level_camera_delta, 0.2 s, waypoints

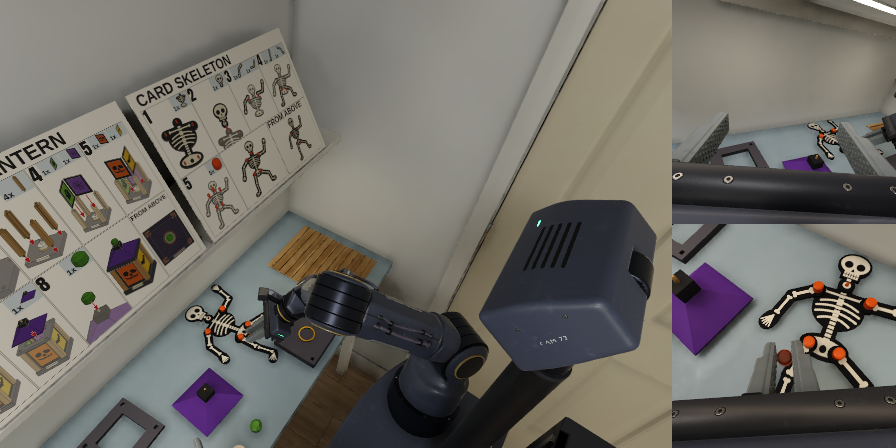R -127 981 558, -67 73 -11, -17 0 99, 15. L -215 807 204, -52 7 85, 85 -6 52, 110. Base. Camera 1053, 7 70 71, 100 -10 0

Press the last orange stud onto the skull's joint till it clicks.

R465502522500516500486 L500500500500500500500 B500500500
